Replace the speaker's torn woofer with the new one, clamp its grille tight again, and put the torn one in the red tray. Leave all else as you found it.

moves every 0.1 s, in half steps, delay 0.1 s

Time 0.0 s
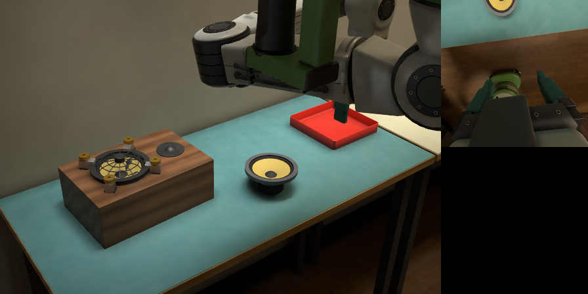C531 R571632509500600500577500564094e500583468

hold
B501498502
B503492506
B506484512
R502500501 B510476518
B513468524
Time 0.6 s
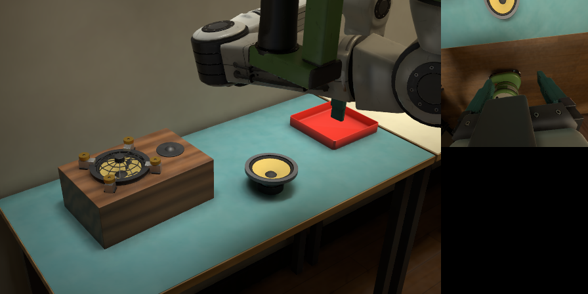C531 R568632514500600500575500566094e499583470

B516461530
B519456535
B521451539
B523446542
B525442545
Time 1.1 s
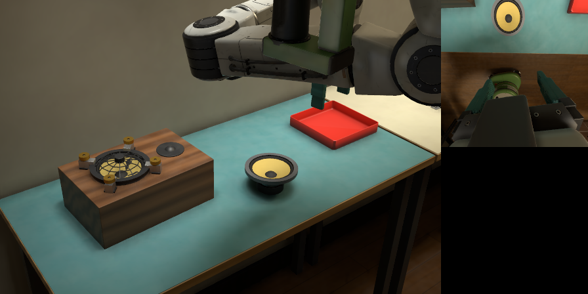C531 R557632530500600500565500576094e495583476

B527439547
B528437549
B527437549
B527438549
B527439548
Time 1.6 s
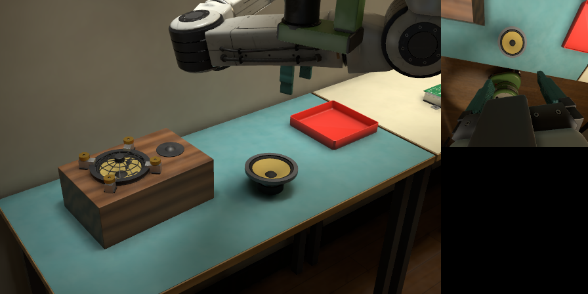C531 R539632549500600500550500587094e488583485

B526441545
B523445542
B521450540
B519455536
B517460531
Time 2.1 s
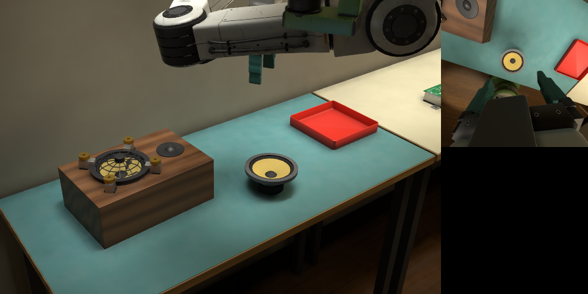C531 R521633562500600500535500594094e480583491

B514467525
B511475519
B507482514
B504490508
hold
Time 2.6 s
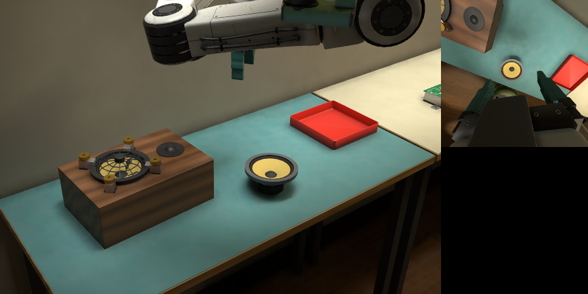C531 R512633567500600500529500596094e477583493

hold
hold
hold
hold
R492520494500546500460
R484544488500592500460e498506476
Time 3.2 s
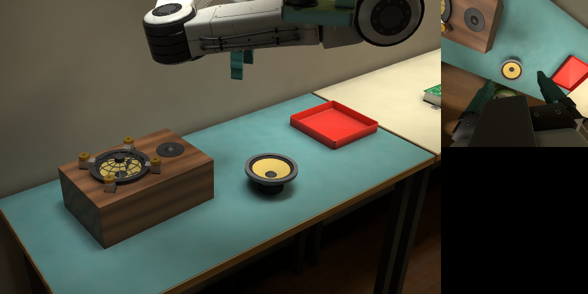C531 R512633567500600500532500595094e477583492

R474564481500610500460e499512467
R466572475500610500460e498510459
R456576468500608500460e497500453
R447572461500604500461e498496449
R437554454500602500500e498492442
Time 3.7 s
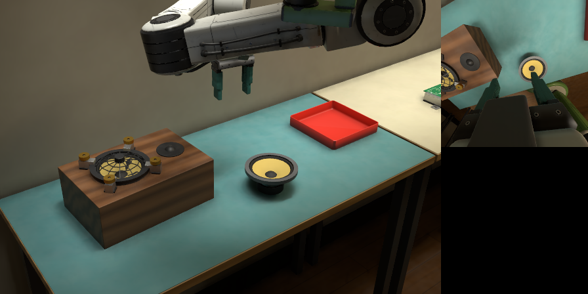C531 R503651560500600500597500525060e476585481

R429534448500600500500e499486437
R426518446502600501500e501482434
R424508445502598501500e503476435
R424500445500596500500e504474444
R423498446500596500500e506478448
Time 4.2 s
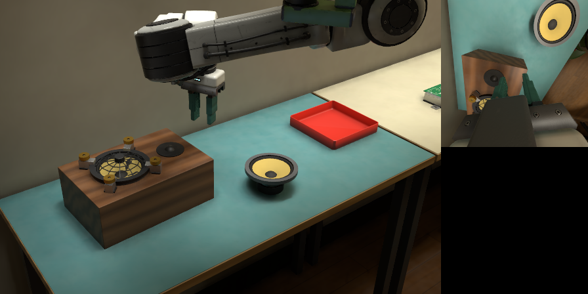C531 R484658546500600500579500439034e477580465

R426498446500596500500e508480449
R429500448500596500500e507480456
R435500453500598500500e506482468
R443500459499602502500
R453498466502604501500
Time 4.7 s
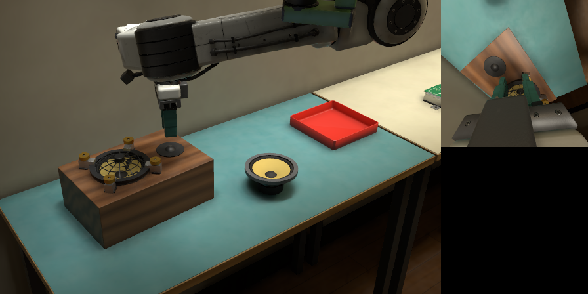C531 R465658533500600500503500400034e479575454

R466498475502594501500
R482500487500556500500
hold
hold
R502498501
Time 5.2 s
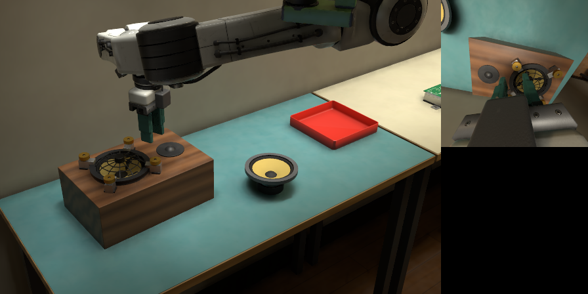C531 R459658528500600500452500412034e479575452

Re499494502
hold
hold
R502526494
R504550488
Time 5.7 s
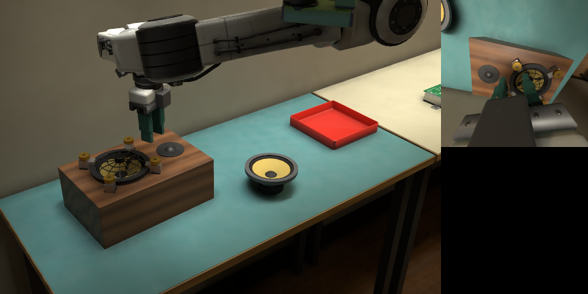C531 R459658528500600500452500412034e479576452

R505562486
R504558488e504530501
R503546492e502520504
R501532498502502501479
R500516500
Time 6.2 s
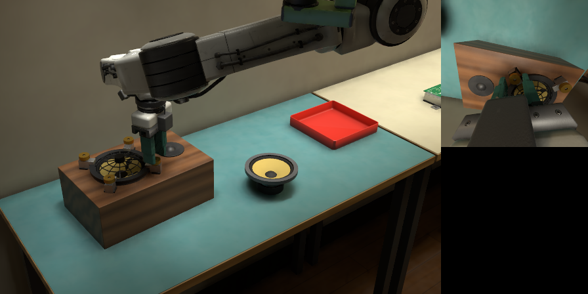C531 R460673526500600500452500412034e481583452

R498506499500500500500
hold
hold
hold
hold
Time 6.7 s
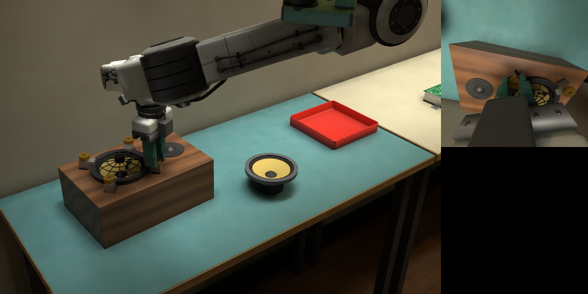C531 R460674526500600500451501413023e481584452

hold
R502500501500452500500
R502500501500404500500e503512500
R502500501500382500500
R502500501500380500500
R501500498500382500500e504514498
